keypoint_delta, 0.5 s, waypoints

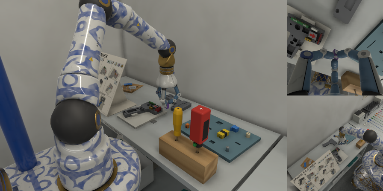R 84 418 812, 0 100 0, 62 0 -78, 12, tips 0 -12 132, 14 6 133, -14 6 133. Base. Camera 1303, -2 42 91, 100 5 0

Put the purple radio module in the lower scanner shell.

R438507580505500491491501511t500502499i493498496m508499495
